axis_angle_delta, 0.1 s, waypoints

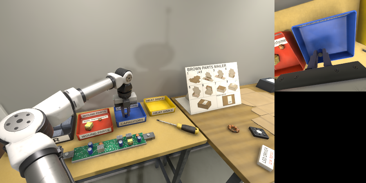R 760 -64 898, -1 0 -100, 7 -100 0, 17. Base. Camera 258 -19 1338, 84 -18 -51, -21 -98 0

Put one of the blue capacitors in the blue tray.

position: -0.1 0.1 -1.5; rotation: -0.51 -0.25 0.83 0.6; gripper: 0.0
base: 0.0 0.0 0.0
